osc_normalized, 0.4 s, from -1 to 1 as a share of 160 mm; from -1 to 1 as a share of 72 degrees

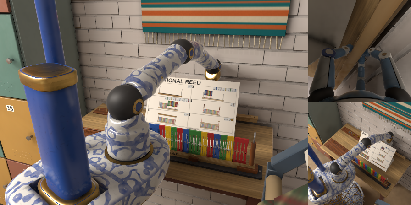R 692 72 58, 4 3 -100, 93 36 5, 18, tips 0 -26 147, 8 10 142, -6 10 142. Base. Camera -426 -574 664, 67 63 -39, 67 -74 -3

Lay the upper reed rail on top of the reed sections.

[-0.027, -0.002, 0.521, 0.003, -0.012, 0.000, 0.96, 0.000, -0.026, 0.016, -0.042, 0.040, -0.011, 0.050, 0.039, -0.010, 0.000, 0.000, 0.000]
